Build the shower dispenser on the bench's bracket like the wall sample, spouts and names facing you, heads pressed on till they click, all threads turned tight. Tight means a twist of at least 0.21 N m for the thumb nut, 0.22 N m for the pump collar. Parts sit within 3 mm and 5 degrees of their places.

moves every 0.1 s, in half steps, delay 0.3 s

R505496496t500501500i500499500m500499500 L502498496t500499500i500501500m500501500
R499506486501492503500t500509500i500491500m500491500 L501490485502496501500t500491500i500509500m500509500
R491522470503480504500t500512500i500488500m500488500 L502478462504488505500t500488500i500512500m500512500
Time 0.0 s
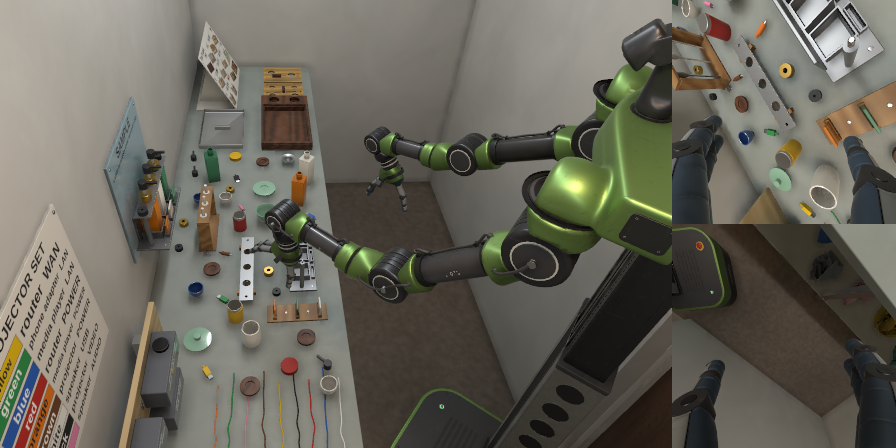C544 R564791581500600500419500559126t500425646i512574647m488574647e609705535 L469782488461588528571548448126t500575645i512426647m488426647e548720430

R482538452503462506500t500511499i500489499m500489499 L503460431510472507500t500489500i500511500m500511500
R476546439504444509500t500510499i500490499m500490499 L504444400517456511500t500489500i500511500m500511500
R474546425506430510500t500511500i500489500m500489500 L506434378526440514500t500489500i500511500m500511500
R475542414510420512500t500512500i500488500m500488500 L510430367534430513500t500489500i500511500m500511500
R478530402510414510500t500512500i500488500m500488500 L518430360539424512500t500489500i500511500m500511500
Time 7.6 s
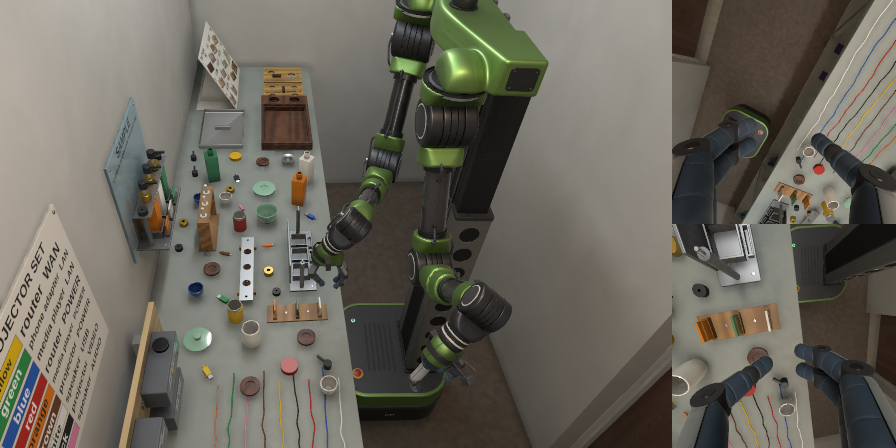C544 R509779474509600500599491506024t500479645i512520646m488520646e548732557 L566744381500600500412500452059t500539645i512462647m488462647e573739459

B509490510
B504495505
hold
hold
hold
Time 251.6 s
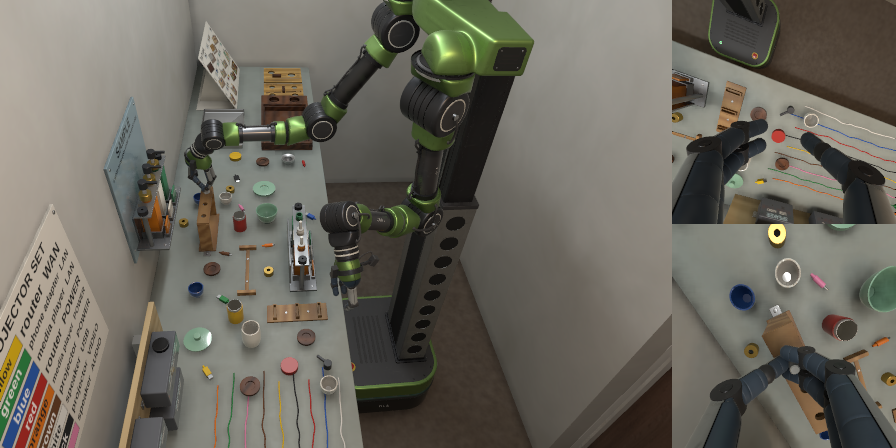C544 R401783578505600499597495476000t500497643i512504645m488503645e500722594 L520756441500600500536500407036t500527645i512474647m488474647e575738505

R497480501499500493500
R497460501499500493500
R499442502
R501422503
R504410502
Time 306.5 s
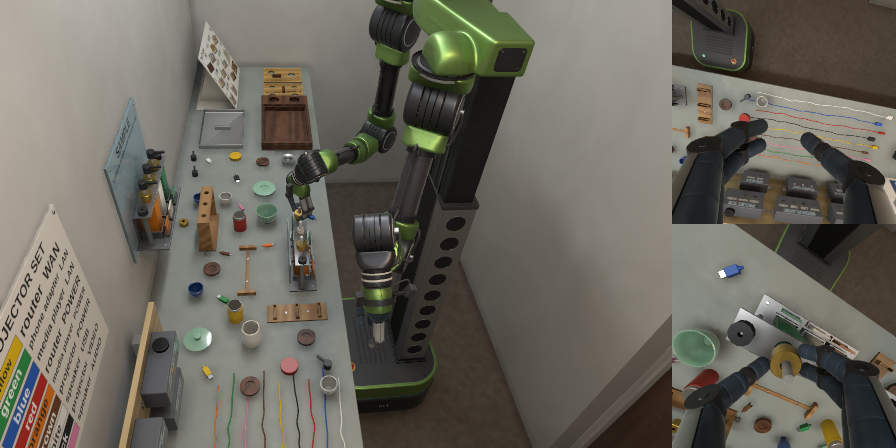C544 R485784551504600497578495437031t500476644i512524646m488524646e552739607 L530721393500600500520500402036t500527645i512474647m488474647e549731462

R500498500499356502500
R500498500496364503500t500497502i500497501m500497501
R500496500495400504500t500496502i500496501
R501498503495450504500i500496500m500496500
R501498503498518504500t500503499
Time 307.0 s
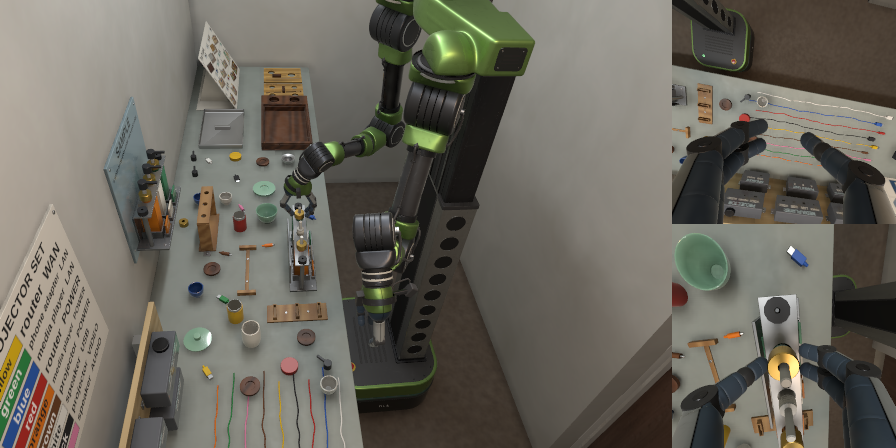C544 R486784551506600503596494529033t500474644i512524646m488524646e560738615 L530721393500600500520500402036t500527645i512474647m488474647e549731462

R503500504500576500500t500515496i500490497m500490497
R503502504500616500500t500504500i500498500m500498500
R499500502499634502500t500503499i500496499m500496499
R499500502499642502500t500516494i500487495m500486495
R499500502501644503500t500528488i500478491m500477491
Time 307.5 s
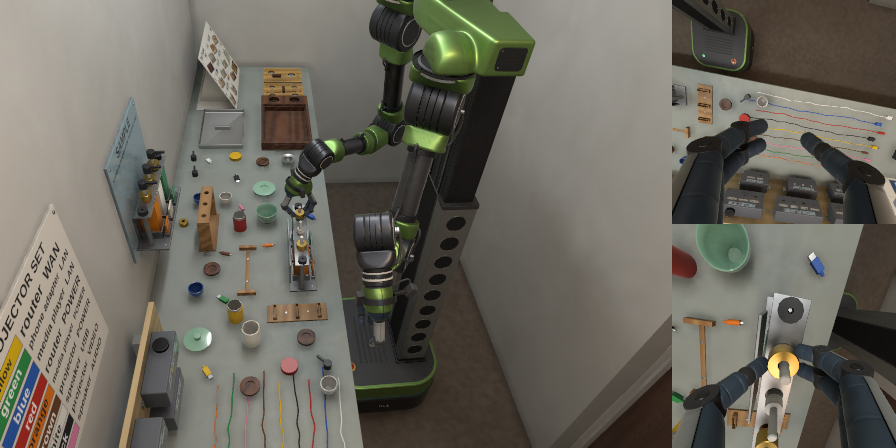C544 R486784551505600501598494520026t500476645i512519646m488519646e560738615 L530721393500600500520500402036t500527645i512474647m488474647e549731462

R501498503501644503500t500529487i500477490m500476490
R501498503501638503500t500521491i500483493m500482493
R501498503502600501500t500507498i500494498m500494498
R499496502502550501500t500498500i500501500m500501500
R498496504503482499500t500497500i500502500m500502500
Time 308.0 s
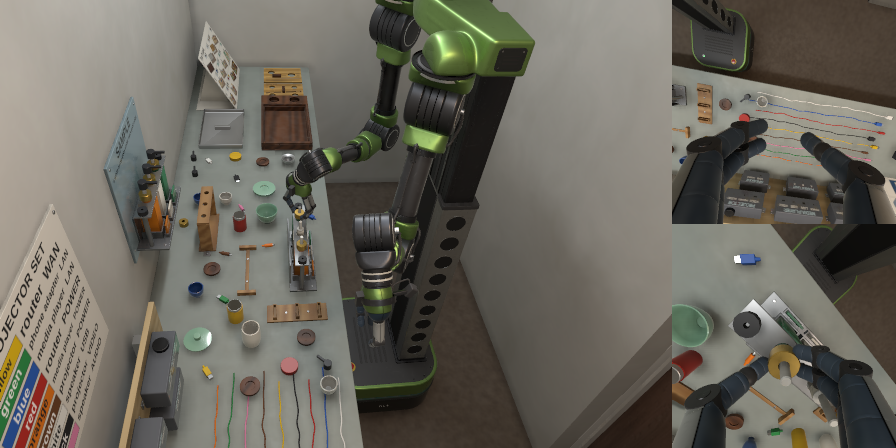C544 R486784551503600496572495431024t500477644i512518646m488518646e552739607 L530721393500600500520500402036t500527645i512474647m488474647e549731462

R499498502500424500500t500497500i500503500m500503500
R501498503500384500500
R501498503500366500500t500499500
R501498503499360502500t500502500
R502498501499358502500
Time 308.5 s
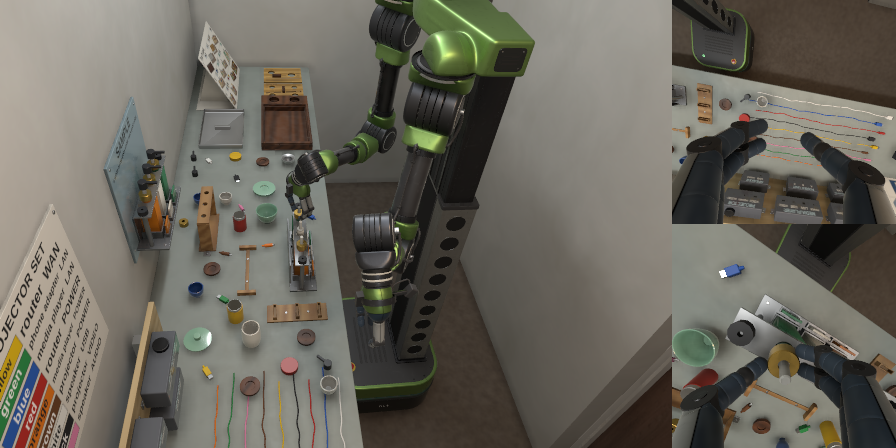C544 R485784551504600497578495438031t500473644i512521646m488522646e552739607 L530721393500600500520500402036t500527645i512474647m488474647e549731462

R500498500498356504500t500501500i500504500m500504500
R500498500498364504500t500501502i500497501m500497501
R500498500497400505500t500503500i500496499m500496499
R499498502495450504500t500516495i500486496m500485496
R501498503496520503500t500529487i500477491m500477491
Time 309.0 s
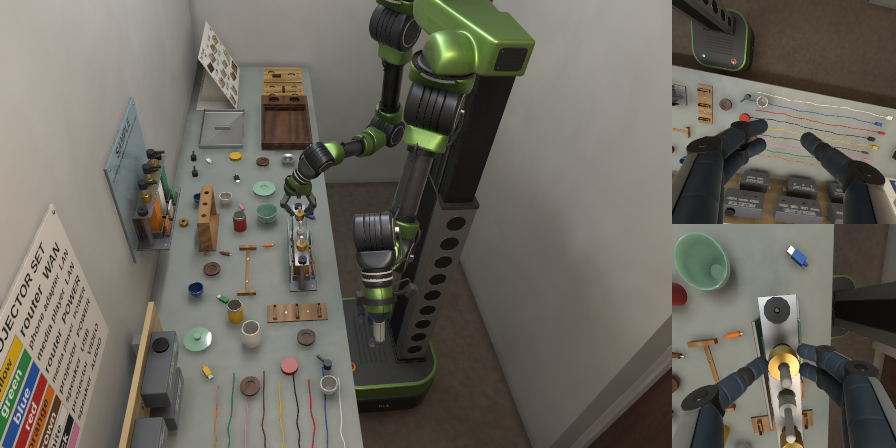C544 R486784551506600503593494536031t500475645i512522646m488522647e560738615 L530721393500600500520500402036t500527645i512474647m488474647e549731462

R503498504497576501500t500530485i500476490m500475490
R504498502500616500500t500529486i500476490m500475490
R501498503500634500500
R501498503501642503500i500477491m500476490
R501498503501644503500t500528487m500477490
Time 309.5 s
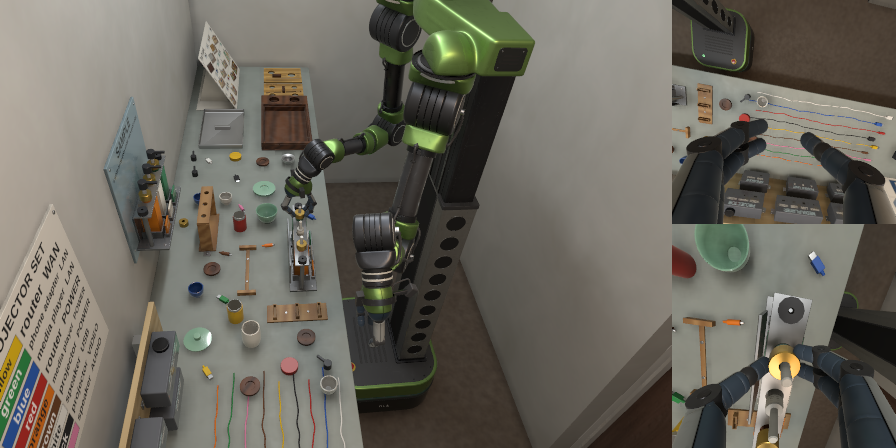C544 R486784551505600501598495520023t500478644i512518645m488519646e560738616 L530721393500600500520500402036t500527645i512474647m488474647e549731462

R502498501501646503500
R499498502502638501500t500521492i500483494m500482494
R499498502502600501500t500507498i500494498m500494498
R499496502502550501500t500499500i500501500m500501500
R501496503502482501500t500498500i500502500m500502500
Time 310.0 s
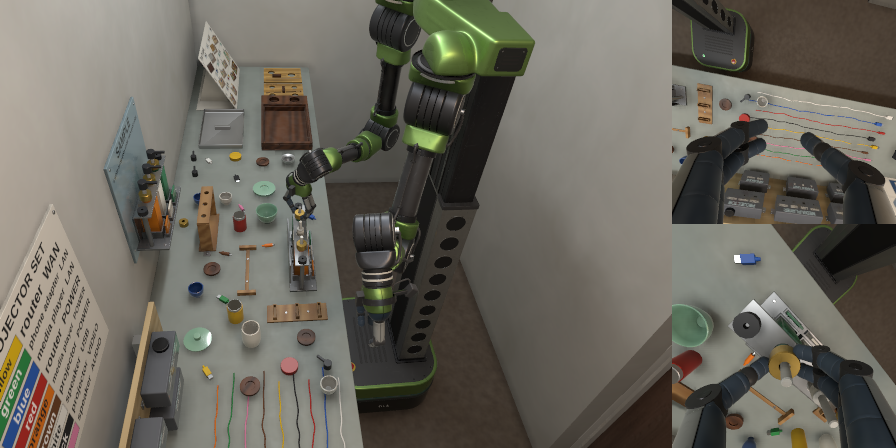C544 R486784551503600496573495431024t500478644i512518646m488519646e552739607 L530721393500600500520500402036t500527645i512474647m488474647e549731462

R501498503502426501500t500498500i500503500m500503500
R501498503502386501500t500498500
R501498503500366500500
R501498503500360500500
R501498503499358502500
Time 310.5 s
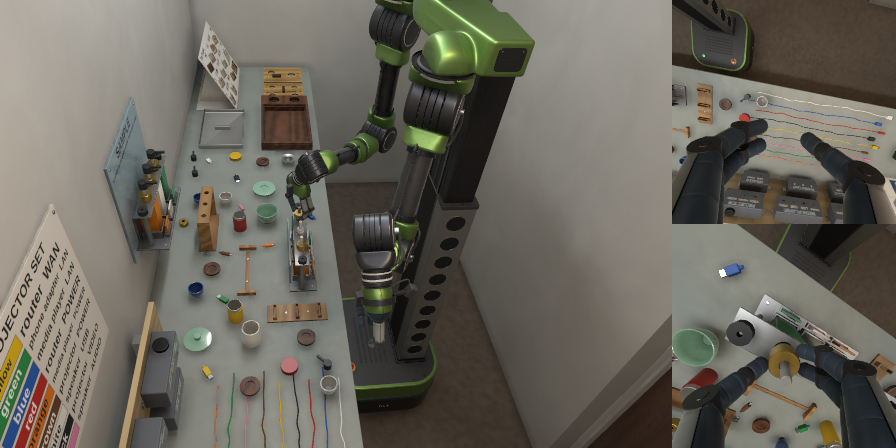C544 R486784551504600497579495438031t500474644i512522646m488523646e552739608 L530721393500600500520500402036t500527645i512474647m488474647e549731462

R500498500499356502500i500501500m500501500
R500498500498364504500t500502501i500497500m500496500
R499498502497402505500
R501500503495452504500t500503501m500496500
R501500503496518503500t500499500i500501500m500501500
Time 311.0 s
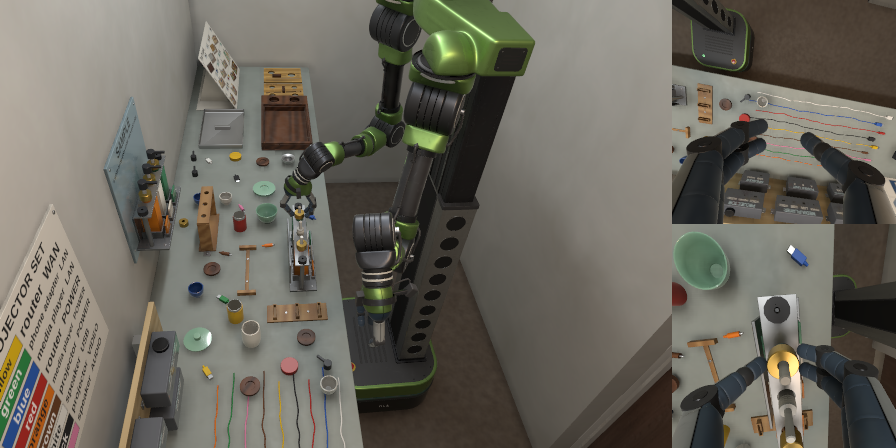C544 R486784551506600503596494529032t500474645i512522646m488523646e560738615 L530721393500600500520500402036t500527645i512474647m488474647e549731462

R503500504498576499500t500512496i500492497m500492497
R503500504500614500500t500524490i500482493m500482493
R501498503500634500500t500530485i500476490m500476490
R501498503501642503500
R501498503501644503500t500529486i500477491m500477490
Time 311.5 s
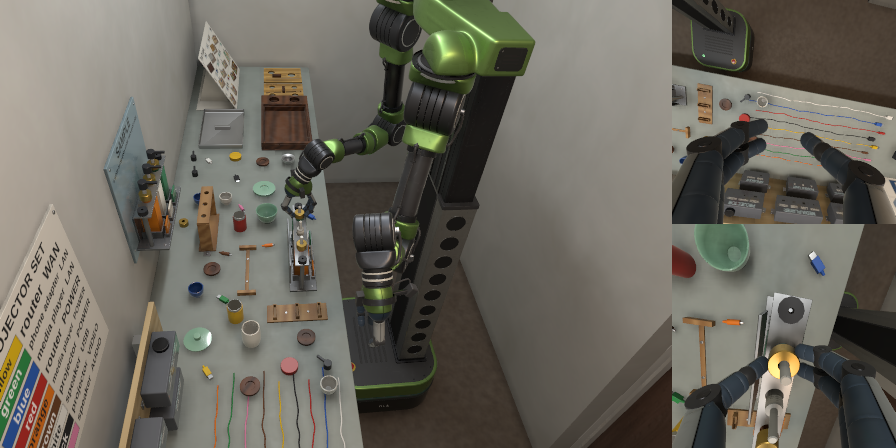C544 R486784551505600501598495520025t500477644i512519645m488518646e560738615 L530721393500600500520500402036t500527645i512474647m488474647e549731462

R501498503501644503500
R501496503501638503500
R501496503502602501500
hold
hold
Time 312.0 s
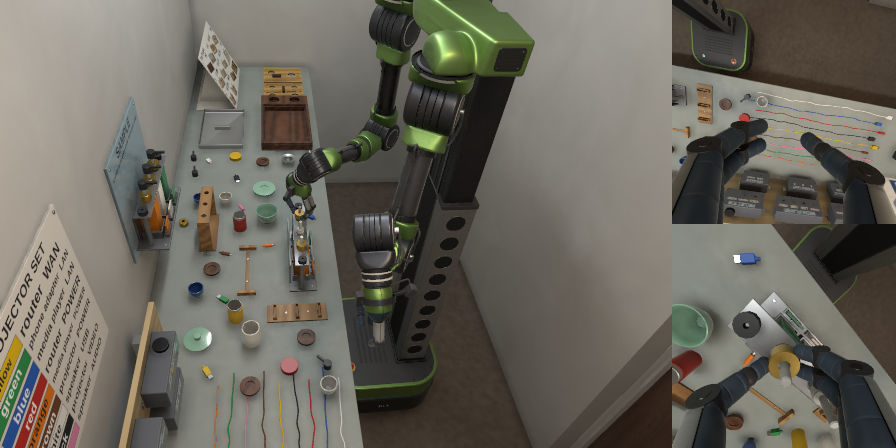C544 R486784551503600496566495425023t500478644i512518645m488518645e552739607 L530721393500600500520500402036t500527645i512474647m488474647e549731462

R501496503502508501500t500528487
hold
hold
Rt500521492i500483494m500482494
R501496503500492500500t500507498i500494498m500494498
